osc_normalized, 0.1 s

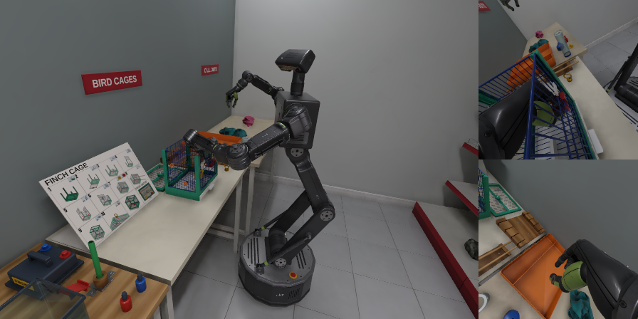R 373 -412 351, -1 0 -100, 100 -1 -1, 7, tips 15 31 124, 15 63 125, 7 44 74, -10 40 66, -21 40 59. L 459 71 130, -17 -5 -98, 17 98 -8, 0, tips 15 -41 124, 16 -55 126, 6 -45 63, -10 -43 56, -22 -41 51. Base. Camera 285 1256 691, 1 -91 -41, -100 -3 5

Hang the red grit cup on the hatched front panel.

[0.000, 0.000, 0.000, 0.000, 0.000, 0.000, 0.85, 0.000, 0.000, 0.000, 0.000, 0.000, 0.000, 0.000, 0.000, 0.000, 0.000, 0.000, 0.000, 0.000, 0.000, 0.000, -0.001, -0.001, -0.003, 0.000, 0.000, 0.000, 1.00, -0.003, 0.015, 0.001, -0.003, -0.018, 0.002, 0.000, 0.000, 0.000, 0.000, 0.000, 0.000, 0.000, 0.000, 0.000, 0.000, 0.000, 0.000]
